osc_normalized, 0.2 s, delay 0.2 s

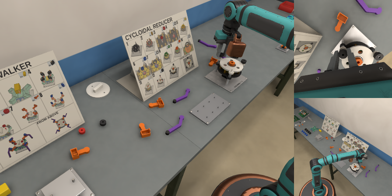R 684 -45 114, -1 0 -100, -33 -94 1, 24. Base. Camera -38 772 741, 63 -36 -69, -43 -90 7

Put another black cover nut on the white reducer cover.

[0.000, 0.001, -0.011, 0.000, 0.000, 0.000, 1.00, 0.000, 0.000, 0.000]
